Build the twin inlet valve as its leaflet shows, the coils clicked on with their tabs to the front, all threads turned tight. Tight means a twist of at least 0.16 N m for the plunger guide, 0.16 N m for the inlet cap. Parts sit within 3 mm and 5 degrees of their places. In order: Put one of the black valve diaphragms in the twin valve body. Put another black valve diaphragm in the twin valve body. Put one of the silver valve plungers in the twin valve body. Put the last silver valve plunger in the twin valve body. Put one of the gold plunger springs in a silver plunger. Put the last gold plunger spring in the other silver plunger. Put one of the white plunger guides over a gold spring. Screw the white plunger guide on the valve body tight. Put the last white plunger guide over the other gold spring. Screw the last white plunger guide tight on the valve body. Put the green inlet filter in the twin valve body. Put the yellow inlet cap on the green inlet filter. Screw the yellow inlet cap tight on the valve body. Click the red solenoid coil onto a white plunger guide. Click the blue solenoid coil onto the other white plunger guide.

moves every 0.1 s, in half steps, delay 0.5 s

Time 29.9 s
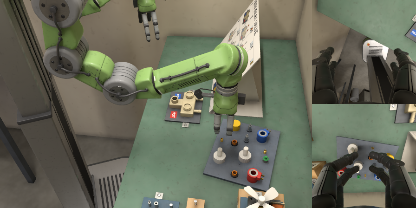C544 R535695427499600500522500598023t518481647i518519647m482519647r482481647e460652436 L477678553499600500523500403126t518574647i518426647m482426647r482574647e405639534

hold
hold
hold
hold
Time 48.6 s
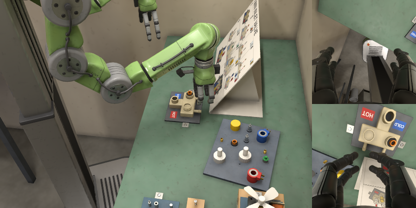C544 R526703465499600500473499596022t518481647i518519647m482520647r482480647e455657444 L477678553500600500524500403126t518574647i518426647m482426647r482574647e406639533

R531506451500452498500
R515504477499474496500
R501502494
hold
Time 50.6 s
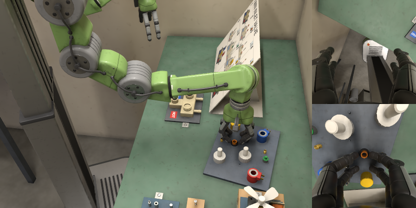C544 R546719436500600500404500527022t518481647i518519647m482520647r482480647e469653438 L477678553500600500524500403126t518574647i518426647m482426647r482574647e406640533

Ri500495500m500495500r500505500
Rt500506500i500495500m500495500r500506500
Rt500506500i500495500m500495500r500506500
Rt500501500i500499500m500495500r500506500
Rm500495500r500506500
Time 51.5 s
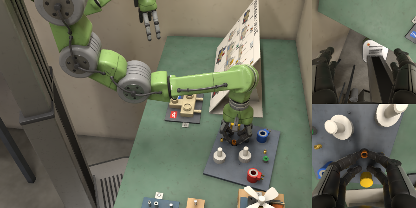C544 R546719436500600500404500527012t518488648i518515648m482513647r482488647e469653438 L477678553500600500524500403126t518574647i518426647m482426647r482574647e406640533

Rt500508497i500489496m500492496r500508496
Rt500508497r500508496
hold
hold
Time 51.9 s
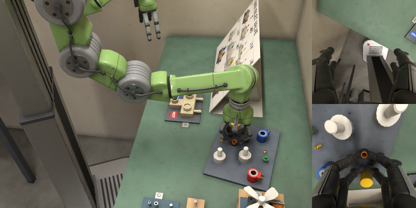C544 R546719436500600500404500527013t518486647i518515647m482508647r482494647e469653438 L477678553500600500524500403126t518574647i518426647m482426647r482574647e406640533

R500476500
R498452502500502500500
R488428512500512500500
R474420526500524500500
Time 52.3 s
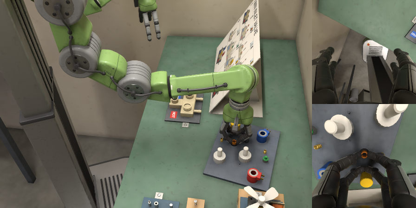C544 R546719436500600500404500527010t518488647i518514647m482507646r482495646e469653438 L477678553500600500524500403126t518574647i518426647m482426647r482574647e406640533

R450442556500550500500
R426474584500576500500
R414492596500588502500
R412498599500592502500
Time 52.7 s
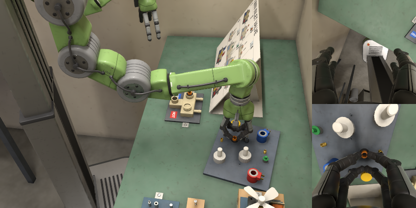C544 R546712437500600500404500529010t518488647i518514647m482507646r482495646e469652438 L477678553500600500524500403126t518574647i518426647m482426647r482574647e406640533

R414500598502590502500
R419504591502586502500
R438510568502566502500
R458516543502542502500
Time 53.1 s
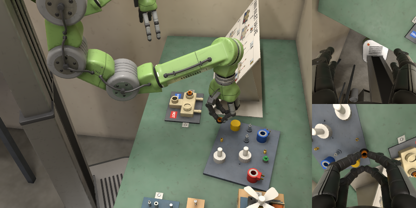C544 R532702452501600499430501571010t518488647i518514647m482507646r482495646e456654442 L477678553500600500524500403126t518574647i518426647m482426647r482574647e406640533

R479514519500520502500
R493506507
hold
R498498500502500500500
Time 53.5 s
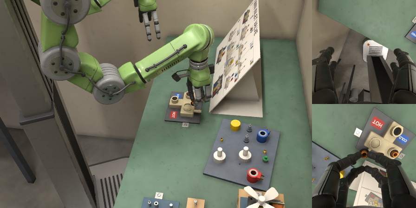C544 R516703470501600499482501598010t518488647i518514647m482507646r482495646e446658443 L477678553500600500524500403126t518574647i518426647m482426647r482574647e407640533

hold
hold
R496516499
R496532499
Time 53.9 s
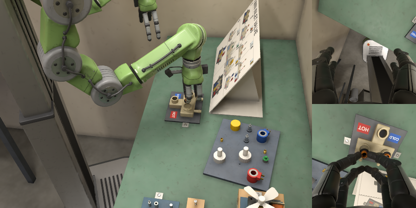C544 R513705473500600499490501600010t518488647i518514647m482507646r482495646e445659443 L477678553500600500524500403126t518574647i518426647m482426647r482574647e407640533

R498530498
R500520498
hold
R498504498
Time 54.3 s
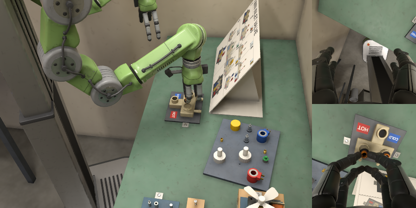C544 R513706473500600500490500600010t518488647i518514647m482507646r482495646e444660443 L477678553500600500524500403126t518574647i518426647m482426647r482574647e407640533

hold
hold
Rt500505498i500492497m500495497r500505497
Rt500502499i500497499m500498499r500502499
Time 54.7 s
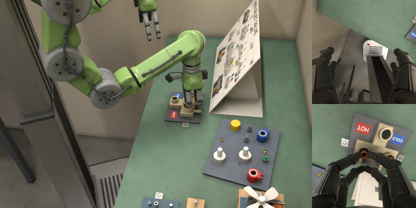C544 R513711473500600500490500600010t518488647i518514647m482507646r482495646e444661443 L477678553500600500524500403126t518574647i518426647m482426647r482574647e407640533

Rt500499500i500501500m500501500r500499500
Rt500499500i500502500m500501500r500499500
Rt500498500i500503500m500502500r500498500
Rt500498500i500503500m500503500r500498500
R498498500t500495499i500507500m500508500r500493500
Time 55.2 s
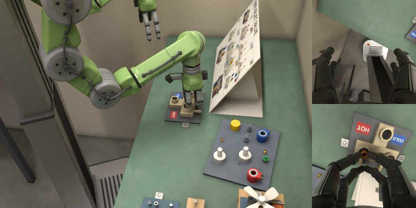C544 R513711473500600500490500600011t518488647i518514647m482507646r482494646e444661443 L477678553500600500524500403126t518574647i518426647m482426647r482574647e407640533

Rt500494499i500510500m500510500r500489500
Rt500496499i500507500r500490500
Rt500499500i500501500
Ri500497500
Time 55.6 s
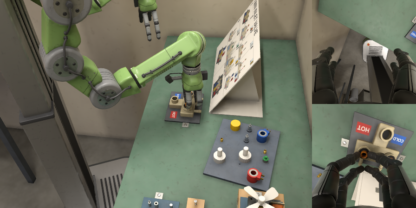C544 R513711473500600500490500600015t518485647i518516646m482509646r482493646e443661443 L477678553500600500524500403126t518574647i518426647m482426647r482574647e407640533

Ri500496500r500498500
hold
hold
R500480498
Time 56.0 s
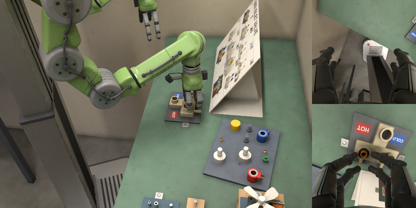C544 R513711473500600500490500600028t518480646i518524646m482518646r482483646e443661443 L477678553500600500524500403126t518574647i518426647m482426647r482574647e407640533

R507462491500502500500
R529460465500508500500
R554470441500512500500
R571484424500516500500
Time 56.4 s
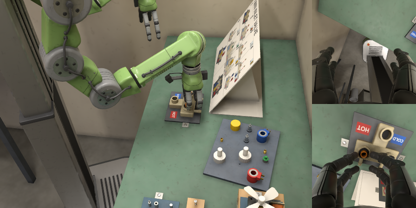C544 R513711473500600500490500600023t518481646i518520646m482519646r482481646e443661443 L477678553500600500524500403126t518574647i518426647m482426647r482574647e407640533

R580494415500518500500
R581498411498518500500
R582498413498518500500
R578498415498518498500
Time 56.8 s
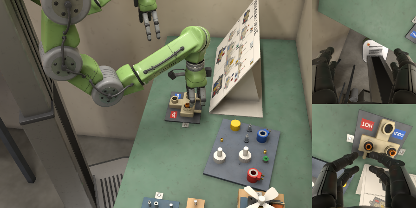C544 R519704466500600500495500600023t518481646i518520646m482519646r482481646e448659443 L477678553500600500524500403126t518574647i518426647m482426647r482574647e407640533

R573498420500516498500
R555502439500512498500
R536506460498508498500
R517506481
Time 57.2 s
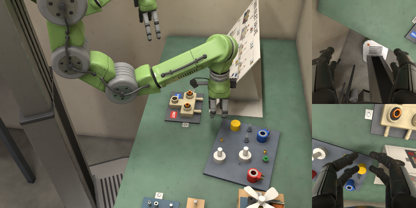C544 R535703450499600500507500600023t518481646i518520646m482519646r482481646e458657442 L477678553500600500524500403126t518574647i518426647m482426647r482574647e407640533

R503500495
R496498503500500498500
R496498503
hold
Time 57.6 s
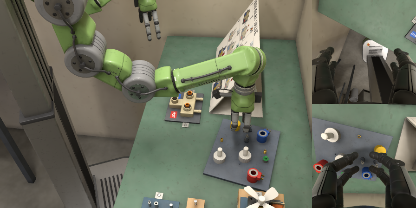C544 R550704435499600500518500598023t518481646i518520646m482519646r482481646e474653438 L477678553500600500524500403126t518574647i518426647m482426647r482574647e406640533

R500502500t500502500i500498500m500498500r500502500
R500518502i500497499
R501534506t500505498i500492497m500493498r500508498
R499542504t500501500i500499500m500501500r500500501
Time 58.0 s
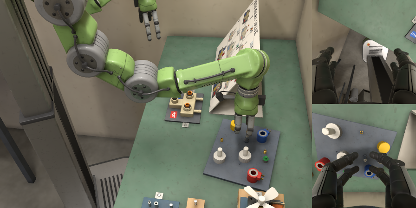C544 R550704434500600500518500598023t518481646i518520646m482519646r482481646e474653437 L477678553500600500524500403126t518574647i518426647m482426647r482574647e406640533

R498542502500500498500t500503499i500496499m500496499r500504499
R496534501t500499501i500502502m500502501r500498501
R498524500t500501500i500498500m500497500r500504499
Rt500498501i500502501m500502501r500498501
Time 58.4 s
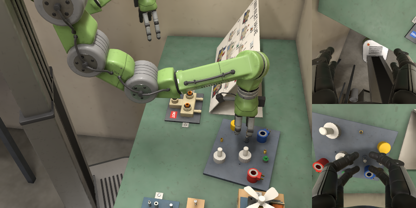C544 R551708435499600500518500598018t518483646i518517646m482517646r482483646e474654438 L477678553500600500524500403126t518574647i518426647m482426647r482574647e406640533

R498502500
Rm500502501
hold
hold
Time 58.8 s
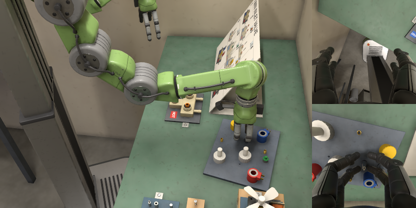C544 R551716435500600500518500598015t518484646i518515646m482515646r482485646e474655438 L477678553500600500524500403126t518574647i518426647m482426647r482574647e406640533

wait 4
Rt500505500i500496500m500495500r500505500
hold
Rt500505500i500496500m500495500r500505500
Rt500505500i500496500m500495500r500505500
Rt500505500i500496500m500495500r500505500
Rt500505500i500496500m500499500r500501500
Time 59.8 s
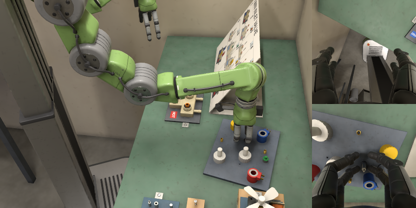C544 R551717435500600500518500598017t518483647i518516646m482517647r482483647e473656438 L477678553500600500524500403126t518574647i518426647m482426647r482574647e406640533

Rt500505500i500496500
Ri500496500m500500499r500500499
R498498500i500495500
Rt500502499i500497499m500495498r500505498
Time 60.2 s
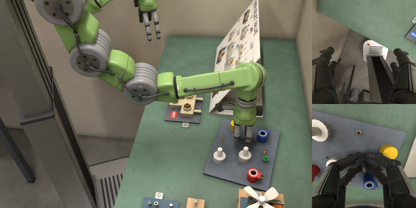C544 R551716435500600500518500598007t518489647i518512646m482512647r482488647e473656438 L477678553500600500524500403126t518574647i518426647m482426647r482574647e406640533

Rt500504498i500495498m500493498r500507498
Ri500496497m500493498r500507498
hold
R498490500i500496498
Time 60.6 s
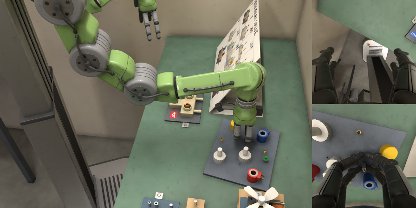C544 R551716435500600500518500598000t518494647i518508647m482512647r482488647e473656438 L477678553500600500524500403126t518574647i518426647m482426647r482574647e406640533

R498478500
R496456501
R493432505
R475428522
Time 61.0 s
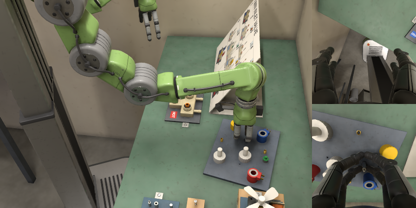C544 R551716435500600500518500598000t518495647i518508646m482511647r482489647e473656438 L477678553500600500524500403126t518574647i518426647m482426647r482574647e406640533

R447444551
R424468574500502502500
R414486588
R413496594t500502499
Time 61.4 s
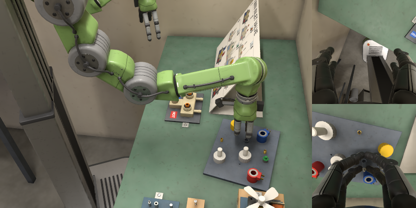C544 R550710435500600500518500598000t518495646i518508646m482511647r482489647e473655438 L477678553500600500524500403126t518574647i518426647m482426647r482574647e406640533

R414500598
R419502602500502502500
R425502605i500496499
R429502606
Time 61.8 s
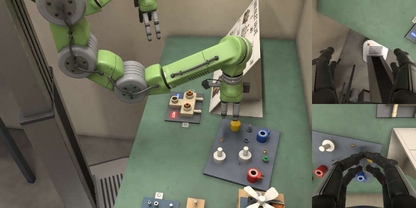C544 R539700447501600500519500598000t518495646i518508646m482511647r482489647e466655441 L477678553500600500524500403126t518574647i518426647m482426647r482574647e406640533

R433500605
R445506587502502502500i500496498
R461514561
R477516534
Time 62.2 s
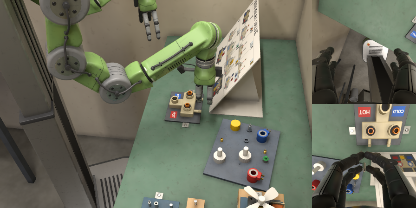C544 R520700470501600499520501598000t518495647i518508646m482511647r482489647e450659445 L477678553500600500524500403126t518574647i518426647m482426647r482574647e407640534

R490510512i500497498
hold
hold
hold
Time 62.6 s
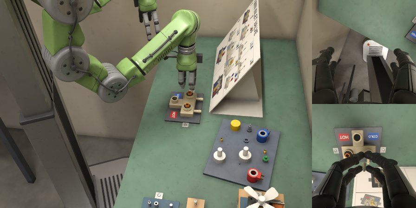C544 R509700487500600499521501598000t518495647i518508646m482511647r482489647e448660447 L477678553500600500524500403126t518574647i518426647m482426647r482574647e407640533

hold
R498512500
R498524500
R498526498
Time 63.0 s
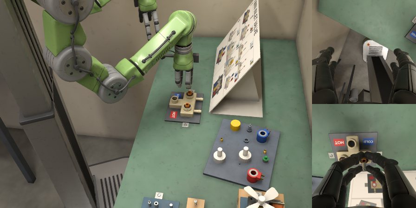C544 R508702490500600500521500598000t518495646i518508646m482511647r482489647e447661447 L477678553500600500524500403126t518574647i518426647m482426647r482574647e407640533

R498518498
R498510498
R498502500
hold
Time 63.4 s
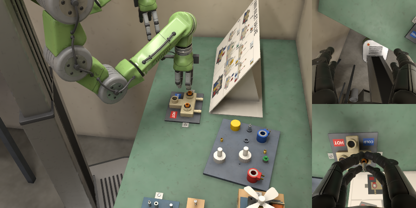C544 R508705490500600500521500598000t518495646i518508646m482511647r482489647e447662447 L477678553500600500524500403126t518574647i518426647m482426647r482574647e407640533

hold
hold
hold
Rt500499499i500499499m500497498r500503498
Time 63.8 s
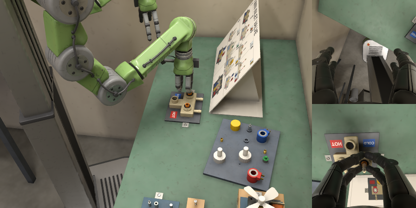C544 R508708490500600500521500598000t518495646i518508646m482511647r482489647e446662447 L477678553500600500524500403126t518574647i518426647m482426647r482574647e407640533

Rt500493500i500505500m500501499r500499499
Rt500489500i500508501m500505500r500495500
Rr500495500
Rm500504500
Rm500502500
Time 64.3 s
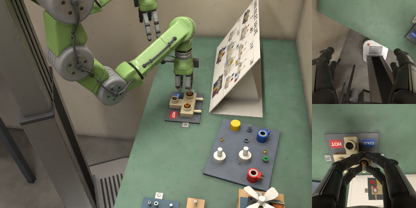C544 R508708490500600500521500598000t518495646i518508646m482511647r482489647e446662447 L477678553500600500524500403126t518574647i518426647m482426647r482574647e407640533

hold
hold
hold
hold
